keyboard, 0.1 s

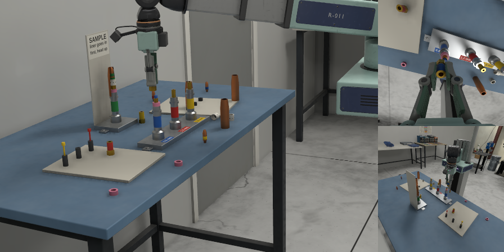R -117 362 1621, 0 100 0, 14 0 99, 15. Camera 1388, -1 29 96, 100 5 0

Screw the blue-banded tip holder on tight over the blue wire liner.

> f1 x7
